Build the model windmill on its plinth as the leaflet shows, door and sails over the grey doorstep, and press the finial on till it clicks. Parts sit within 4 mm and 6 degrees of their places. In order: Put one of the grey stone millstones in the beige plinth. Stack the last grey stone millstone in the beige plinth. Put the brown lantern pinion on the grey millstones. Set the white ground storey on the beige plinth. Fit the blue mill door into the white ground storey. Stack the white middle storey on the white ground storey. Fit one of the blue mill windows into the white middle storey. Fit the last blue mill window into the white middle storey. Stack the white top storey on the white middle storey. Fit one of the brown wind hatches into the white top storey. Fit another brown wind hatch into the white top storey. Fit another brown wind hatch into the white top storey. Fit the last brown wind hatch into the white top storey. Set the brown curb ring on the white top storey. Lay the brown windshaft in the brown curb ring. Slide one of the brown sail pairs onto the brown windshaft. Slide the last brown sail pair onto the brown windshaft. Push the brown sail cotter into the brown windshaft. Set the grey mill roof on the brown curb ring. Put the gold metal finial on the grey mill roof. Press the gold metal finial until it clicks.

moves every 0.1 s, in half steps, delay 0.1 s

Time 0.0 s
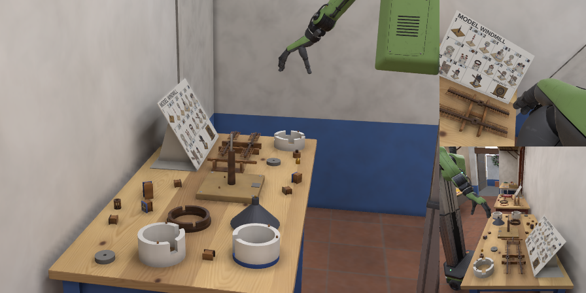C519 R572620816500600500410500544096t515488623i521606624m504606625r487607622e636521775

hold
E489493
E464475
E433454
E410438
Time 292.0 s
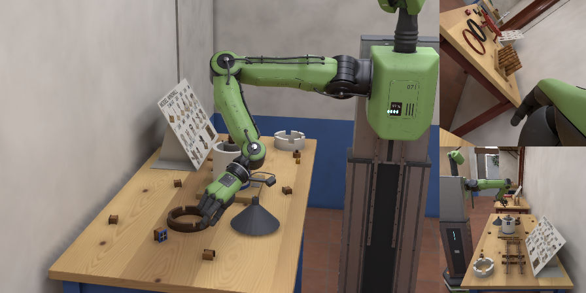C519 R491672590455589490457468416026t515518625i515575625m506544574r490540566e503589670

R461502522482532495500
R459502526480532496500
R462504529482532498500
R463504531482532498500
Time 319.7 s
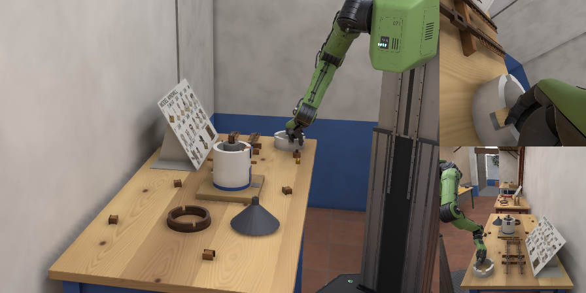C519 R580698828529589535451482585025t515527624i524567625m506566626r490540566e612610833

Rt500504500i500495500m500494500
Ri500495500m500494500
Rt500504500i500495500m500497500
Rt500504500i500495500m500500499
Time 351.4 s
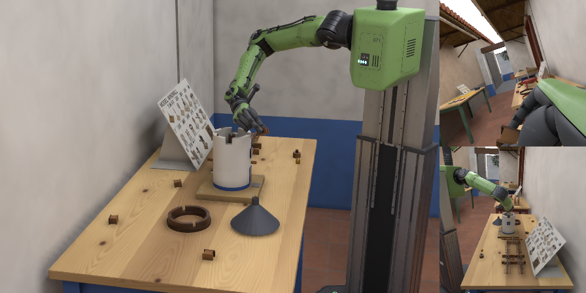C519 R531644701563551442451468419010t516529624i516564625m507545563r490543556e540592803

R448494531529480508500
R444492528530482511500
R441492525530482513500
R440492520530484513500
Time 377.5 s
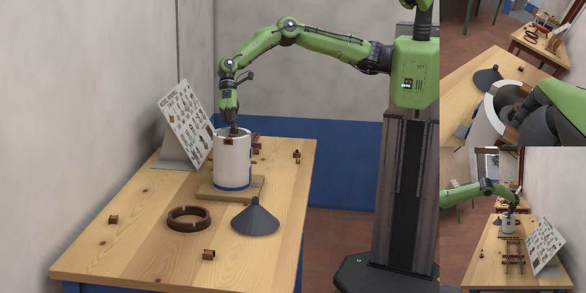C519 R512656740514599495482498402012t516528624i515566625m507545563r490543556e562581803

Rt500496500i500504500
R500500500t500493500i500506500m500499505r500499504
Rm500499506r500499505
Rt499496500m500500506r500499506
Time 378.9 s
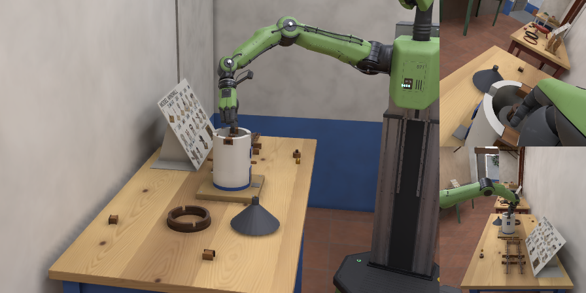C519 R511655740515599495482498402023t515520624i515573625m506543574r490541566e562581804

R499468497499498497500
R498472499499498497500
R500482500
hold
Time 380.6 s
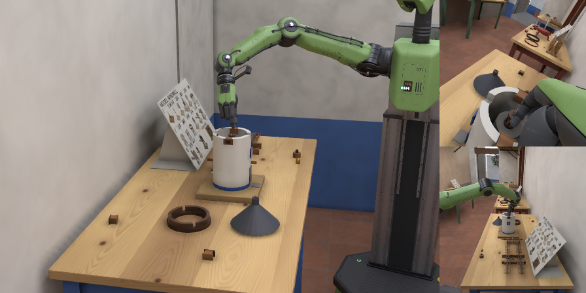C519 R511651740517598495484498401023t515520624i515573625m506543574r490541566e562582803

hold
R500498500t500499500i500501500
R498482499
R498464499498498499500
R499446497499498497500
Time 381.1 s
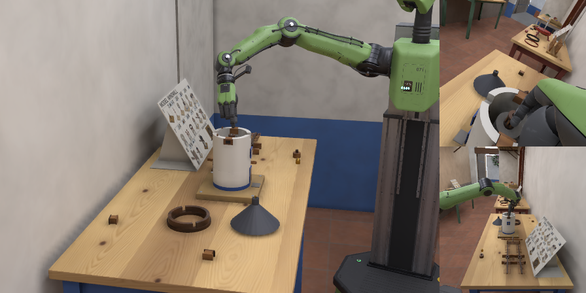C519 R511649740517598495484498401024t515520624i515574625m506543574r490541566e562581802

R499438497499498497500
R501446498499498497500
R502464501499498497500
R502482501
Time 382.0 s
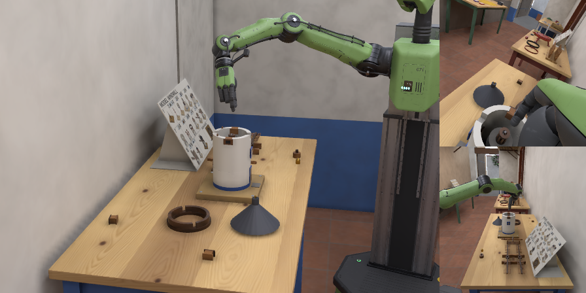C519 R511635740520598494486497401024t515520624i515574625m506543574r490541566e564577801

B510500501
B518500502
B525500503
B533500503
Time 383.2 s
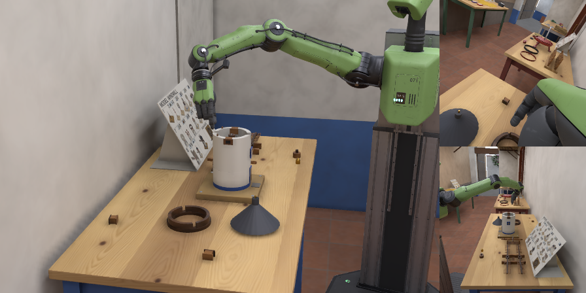C519 R492635687520598495490497401024t515520624i515574625m506543574r490541566e544577754

B572501509
B572500508
B572500509
B572501511
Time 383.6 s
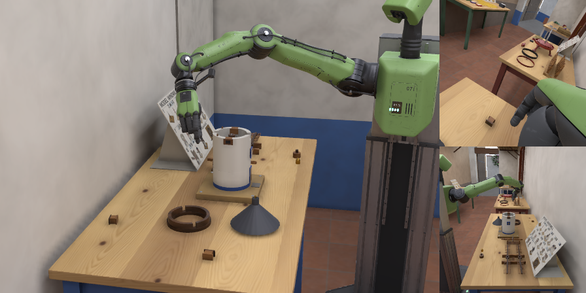C519 R481636654520598496493497400024t515520624i515574625m506543574r490541566e532577723

B571501511
B568501509
B565500508
B562500508
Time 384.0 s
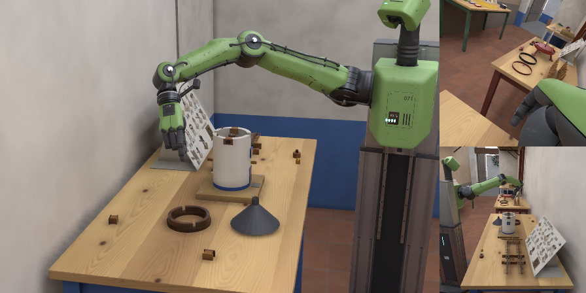C519 R473636620520598497496497400024t515520624i515574625m506543574r490541566e520577690

B557500508
B552500508
B546500507
B540500506
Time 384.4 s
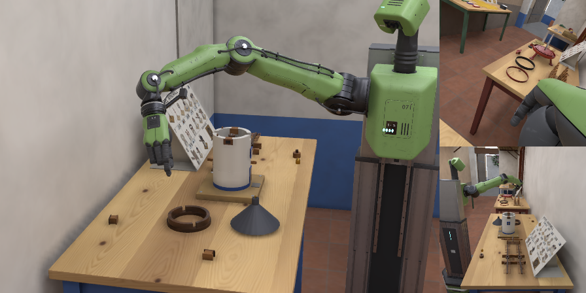C519 R466636594520598497498498400024t515520624i515574625m506543574r490541566e512577664

B534500505
B527500504
B520500503
B512500502
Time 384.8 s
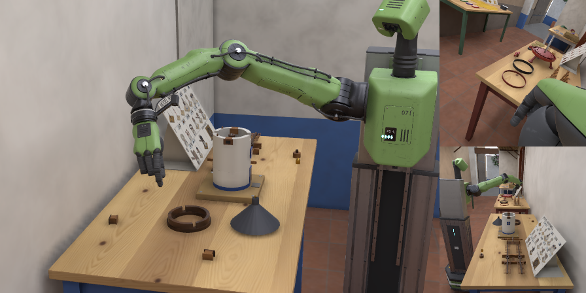C519 R462636579520598497499498400024t515520624i515574625m506543574r490541566e507577648

hold
hold
hold
hold
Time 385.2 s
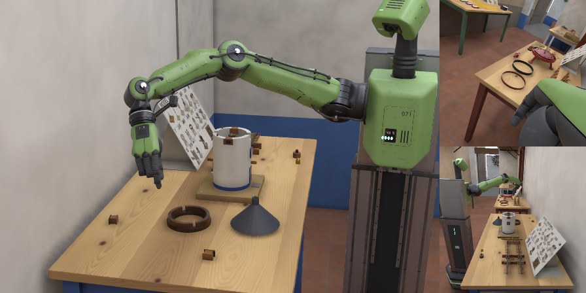C519 R462635577520598497500497400024t515520624i515574625m506543574r490541566e506577645

hold
R505520507501500496500
R512540520499500492500
R517562533499500486500
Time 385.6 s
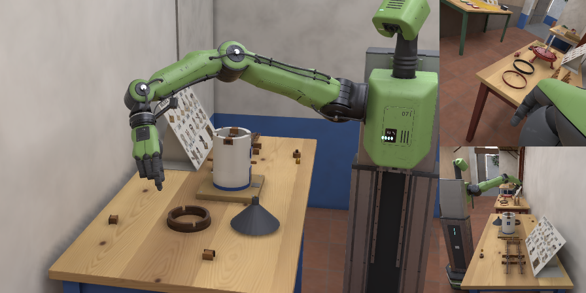C519 R463638578522597498500498400024t515520624i515574625m506543574r490541566e506578645

R520578538500502482500
R525588542500502482500
R528588544500504482500
R531586547500504482500
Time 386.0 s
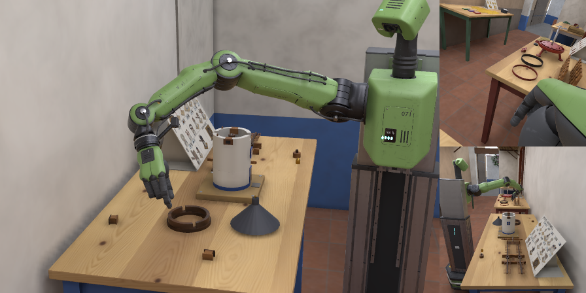C519 R468655587535594497498497400024t515520624i515574625m506543574r490541566e502585652

R531586547500506482500
R533586548500506484500
R534584550500508484500
R536582551500508484500
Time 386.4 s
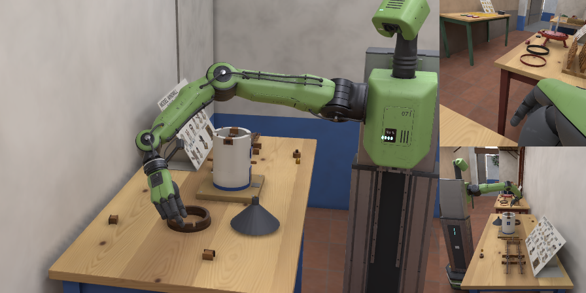C519 R475674597546589495493498400024t515520624i515574625m506543574r490541566e500596661

R537580552502510486500
R535574548502510488500
R532564543501510490500
R524548533500508494500
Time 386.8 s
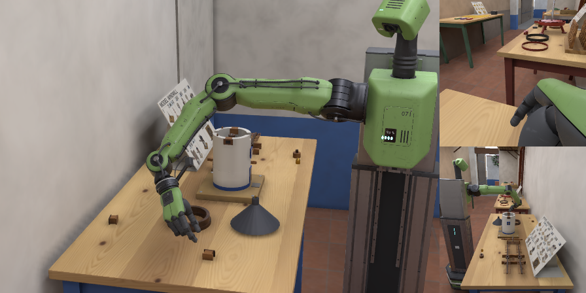C519 R483690608555583492486500401024t515520624i515574625m506543574r490541566e500606670

R516532521501504496500
R508516512501502498500
R503504503
hold
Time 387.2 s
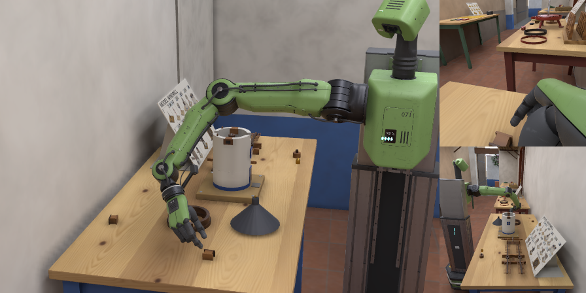C519 R485696612557582490483500401024t515520624i515574625m506543574r490541566e501611675

hold
R505504497
R511510491500502503500
R519516484502502504500
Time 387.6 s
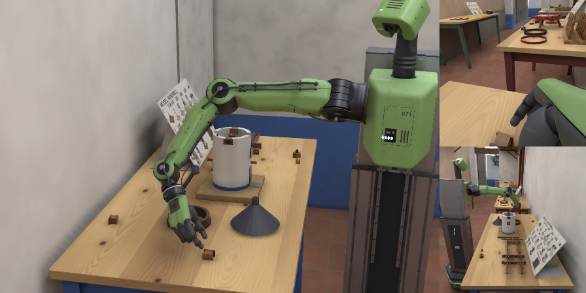C519 R486697611556582490482500402024t515520624i515574625m506543574r490541566e501610675

R523520482500504506500
R517524489501504508500
R508526496502506510500
R503522500502506507500
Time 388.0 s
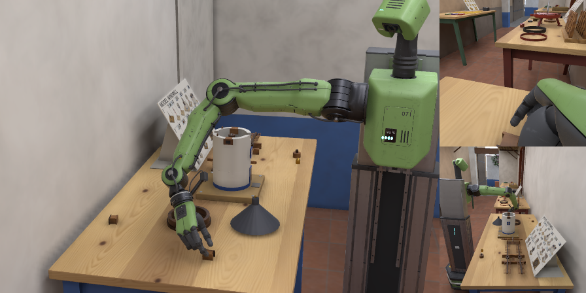C519 R490701609552585490480500402024t515520624i515574625m506543574r490541566e501611676

R502514501500504506500
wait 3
R500500500
hold
R501500498
hold
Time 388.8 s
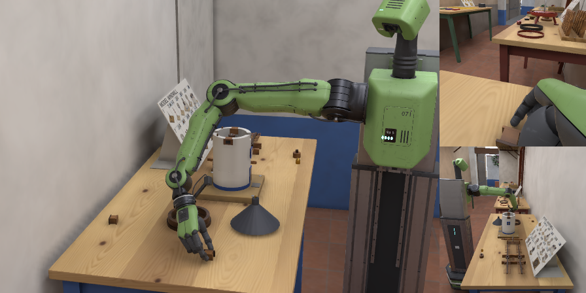C519 R490704609549587489477500403024t515520624i515574625m506543574r490541566e502612677

hold
hold
Rt500505500i500496500
hold
Ri500496500
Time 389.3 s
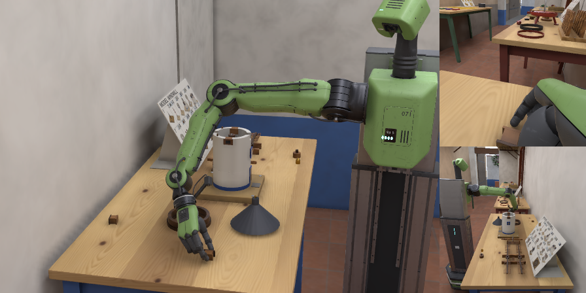C519 R490704609549587489477500403021t515522624i515573625m506543574r490541566e502612677

Rt500504500i500496500
Ri500496500
Rt500503500i500496500
Rt500504500i500496500
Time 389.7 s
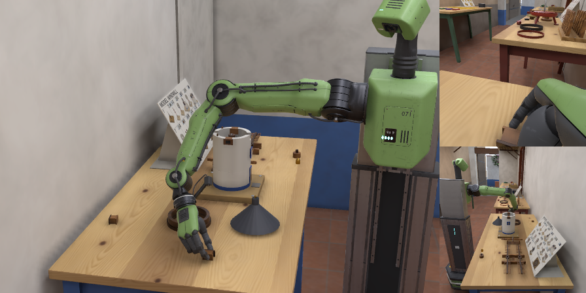C519 R490704609549587489477500403014t515526624i515568625m506543574r490541566e502612677

Ri500496500
Rt500504500i500496500
Rt500502499i500498499
Rt501506498i501494498m500500498r500500499
Rt501510497i501490497m500500497r500500497
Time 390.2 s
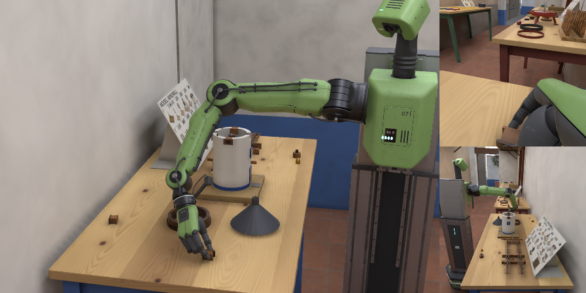C519 R490704609549587489477500403011t515528624i515566625m506543574r490541566e502612677

Ri501490497m500500497
Rm500500497r500500497
Rt500510498m500500497r500500497
Rm500500497
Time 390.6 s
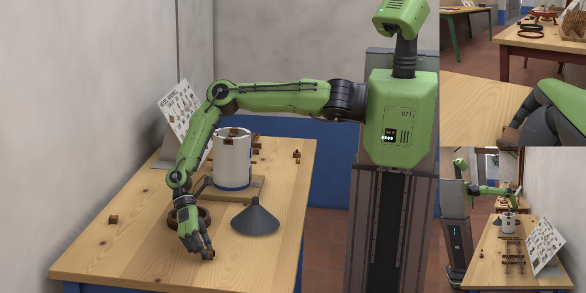C519 R490704609549587489477500403010t515529624i515564625m506544570r490541562e502612677

Rm500500497r500500497
R500496500
R500486500t501510497m500500497r500501497e500486500
R500470500e500470500
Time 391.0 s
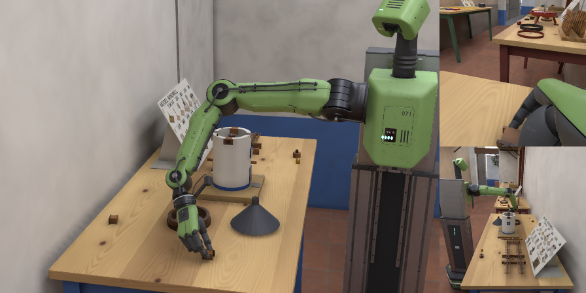C519 R490704609549587489477500403010t515529624i515564625m507544567r490541559e502612677

R500456500m500500497r500501498e500458500
R502446501e500452497
R503444500m500501498r500501499e500452497
R503448500e500454497
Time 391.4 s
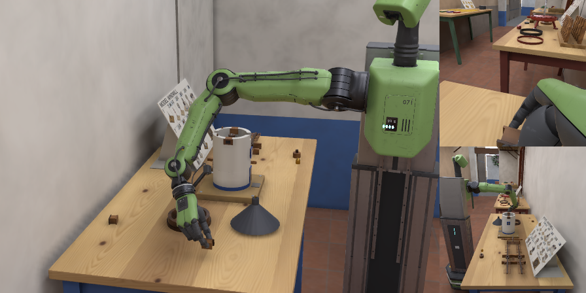C519 R490694609549586489478500402010t515529624i515565625m507544564r490542557e502604676

R502452501e500456500
R503450503e500456500
R503450503e500454500
R502450501e500454500
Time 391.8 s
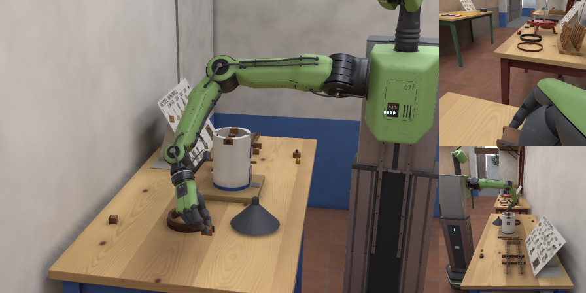C519 R490684608550586489478500402010t515529624i515565625m507545563r490543556e502593676

R502454501e500456500
R502464501e500458503
R503480503e500474503
hold
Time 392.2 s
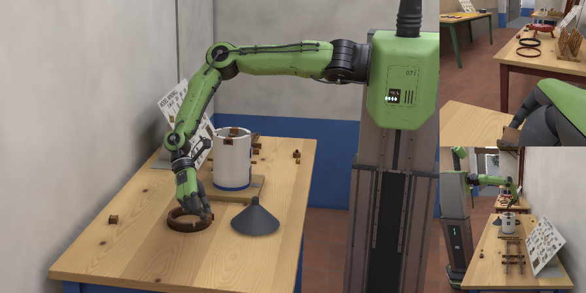C519 R490675609549587489477500403010t515529624i515565625m507545563r490543556e502584676

hold
hold
hold
hold
R512496479502504501500
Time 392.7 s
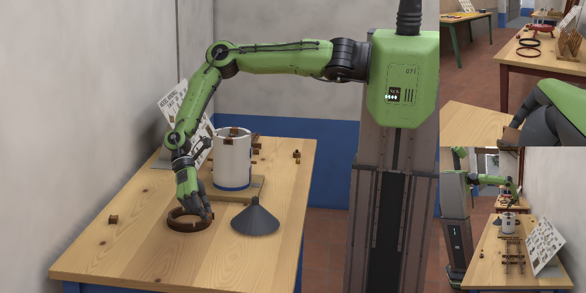C519 R490675609549587489477500403010t515529624i515565625m507545563r490543556e502583677

R526494459502508501500
R543488437503510503500
R554480423503514505500
R563472419502516507500
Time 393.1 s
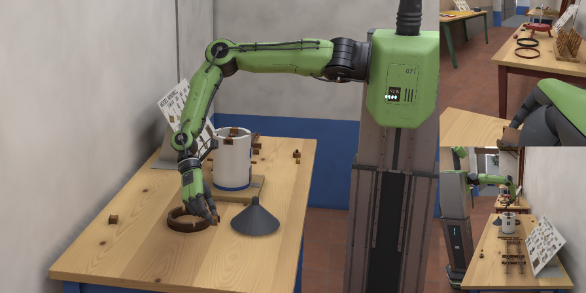C519 R495674601547587488473501404010t515529624i515565625m507545563r490543556e501580674

R567464423502516507500
R569456427501516508500
R571448434499518510500
R572440443495518512500
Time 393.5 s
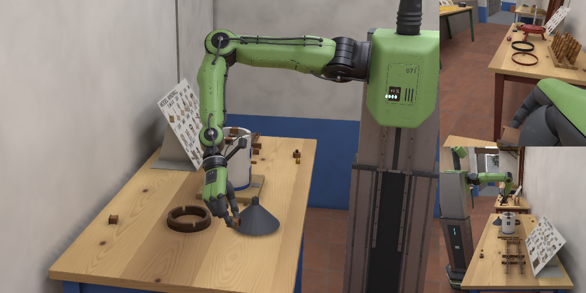C519 R509666585541590484462501408010t515529624i515565625m507545563r490543556e500572666

R574432452494518513500
R575426464493516512500
R572422474491514514500
R564424486490512512500
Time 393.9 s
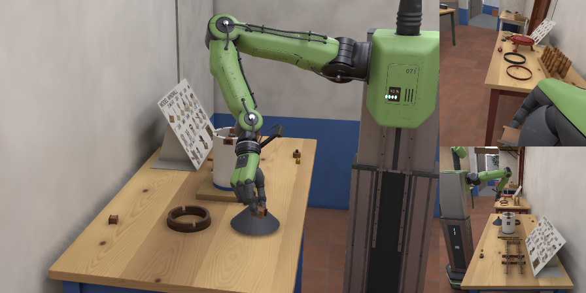C519 R525653574530592476450494413010t515529624i515565625m507545563r490543556e502559656

R556432495489510509500
R544448500491508508500
R530464502493506505500
R513482500
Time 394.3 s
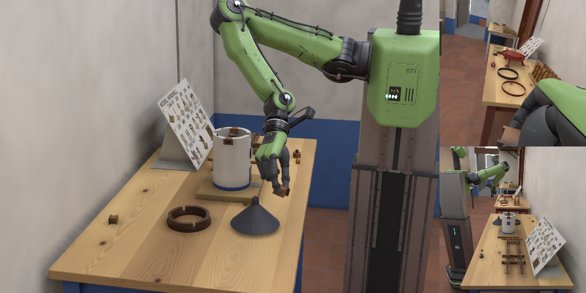C519 R537638572520592468444484419010t515529624i515565625m507545563r490543556e506546647

R503494500
hold
hold
hold
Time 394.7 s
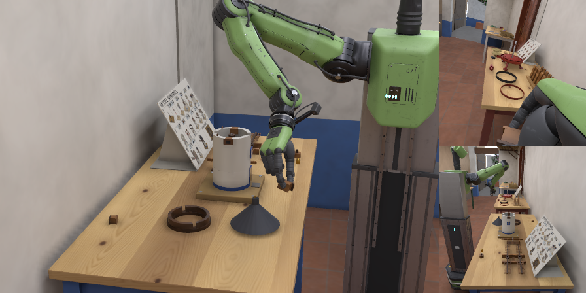C519 R539636572519592466443482419010t515529624i515565625m507545563r490543556e508544645

B500500496
B500500489
B500500480
B500500471
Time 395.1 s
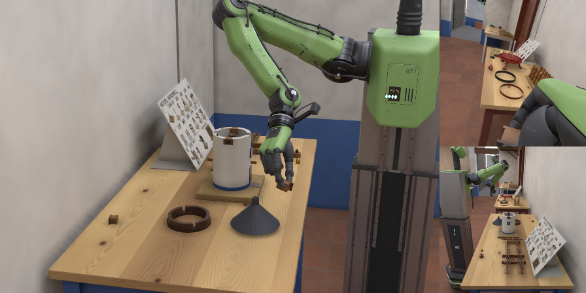C519 R538636573519592466442482420010t515529624i515565625m507545563r490543556e507544647

B500500463
B500500456
B500500450
R499500502 B500500444
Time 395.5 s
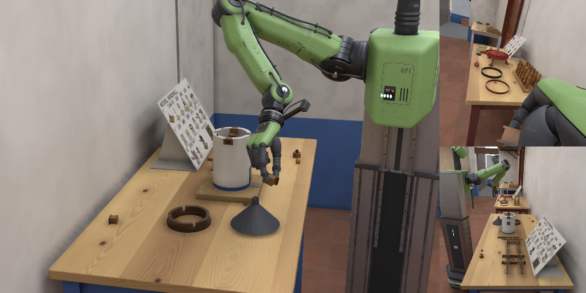C519 R529636584515592464434482427010t515529624i515565625m507545563r490543556e507544660

B500500437
B500500432
B500500427
R502500501 B500500424
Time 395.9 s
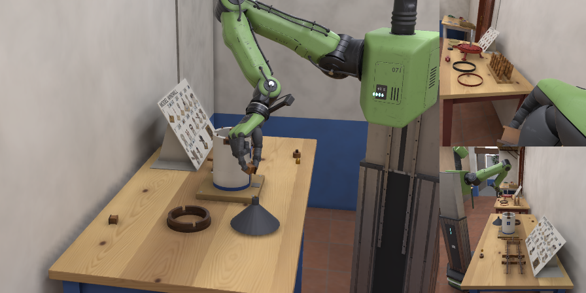C519 R517636604509592462422482440010t515529624i515565625m507545563r490543556e509545683

B500500420
B500500418
B500500417
B500500416
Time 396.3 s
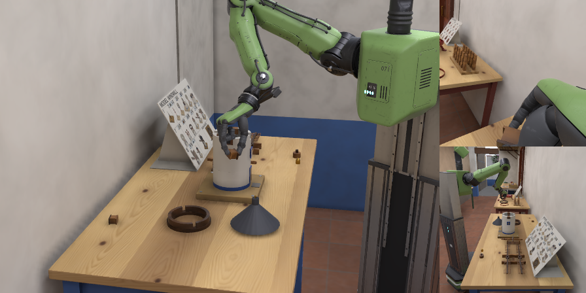C519 R507636632499592461410482460010t515529624i515565625m507545563r490543556e518545711

B500500416
B500500417
B500500419
B500500421
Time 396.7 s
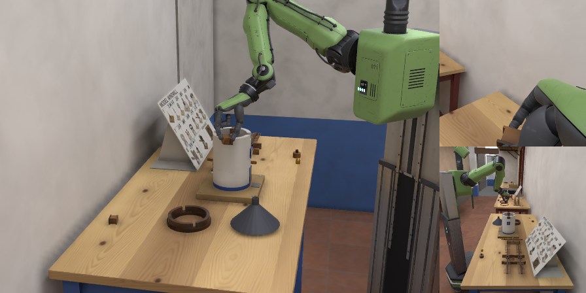C519 R504636663490592462403482483010t515529624i515565625m507545563r490543556e534545738

B500500425
B500500430
B500500435
B500500440
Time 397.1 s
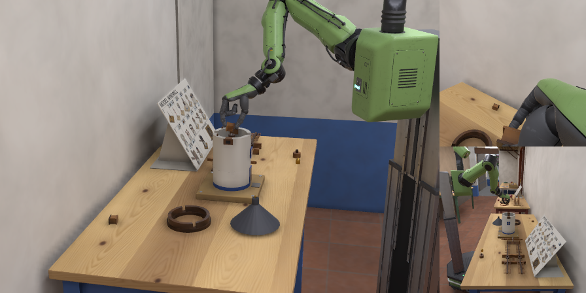C519 R508636692481592465402482506010t515529624i515565625m507545563r490543556e554545757

B500500446
B500500453
R499498498 B500500460
B500500468
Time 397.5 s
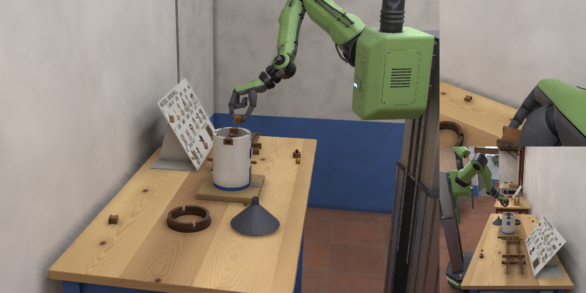C519 R515636711476592469404482522010t515529624i515565625m507545563r490543556e572545768

B500500476
R499500498 B500500484
B500500492
R499500498
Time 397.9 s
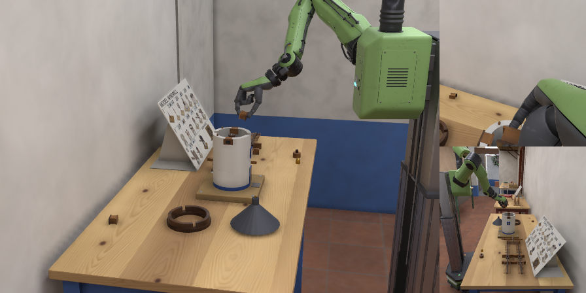C519 R519636720474592471406482529010t515529624i515565625m507545563r490543556e580544772

hold
hold
hold
R502516503497498495500
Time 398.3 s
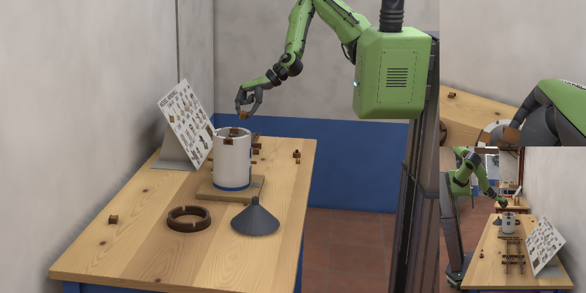C519 R520636720474592471406482529010t515529624i515565625m507545563r490543556e580544772

R504532507495494492500
R506546510491490486500
R510552512490488485500
R510546512493490488500
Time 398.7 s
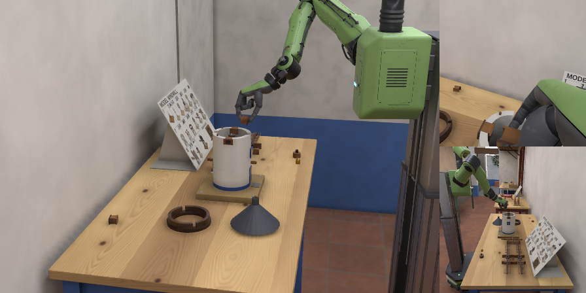C519 R521642721481592467404489526010t515529624i515565625m507545563r490543556e582549775

R510530508495494492500
R506514501
R502504499
hold
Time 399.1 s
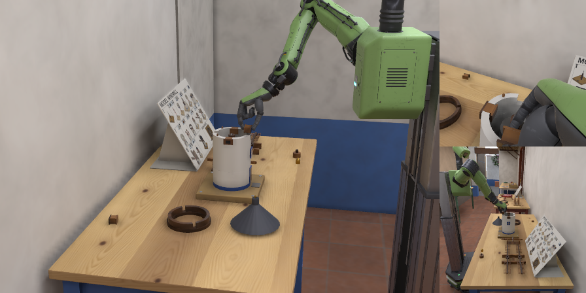C519 R523649723489592462402497521010t515529624i515565625m507545563r490543556e584555778

hold
R500504500499498498500
R501506502499496498500
hold
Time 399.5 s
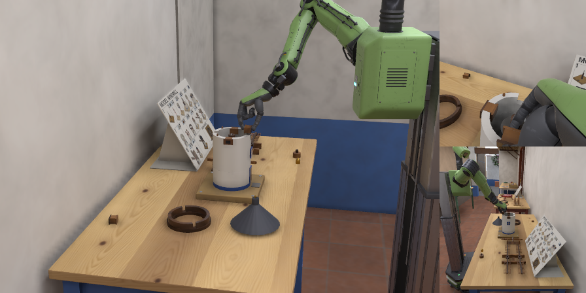C519 R523649723489592462402497521010t515529624i515565625m507545563r490543556e584555778

R500502500499500498500
R499502498500500496500
R498504497503498493500
R498504497504498495500
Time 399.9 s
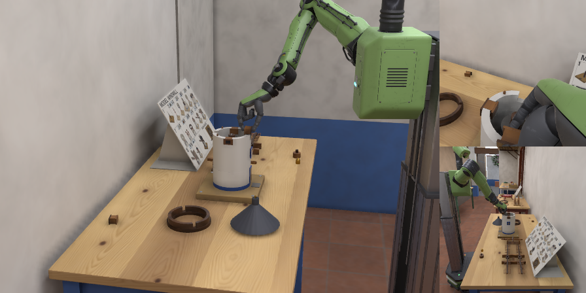C519 R523650723491592461402499520010t515529624i515565625m507545563r490543556e583554778

R498502497505500497500
R498500497508502497500
R498500494512502497500
R498502494511500498500
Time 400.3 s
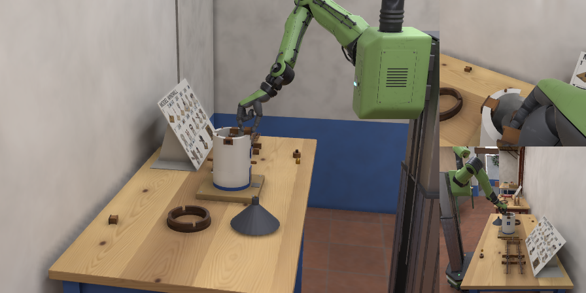C519 R523651723494594465402501520010t515529624i515565625m507545563r490543556e577550773

R498502494508500497500
R501504497506500498500
R502504499
R502504503
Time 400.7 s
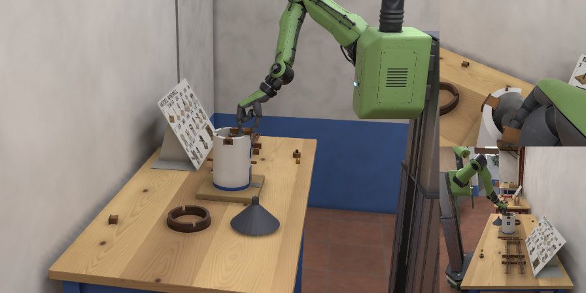C519 R523651722496596472402501520010t515529624i515565625m507545563r490543556e571546768

R502504506
R500504504502500499500
R498504501504500500500
R497504499504500500500
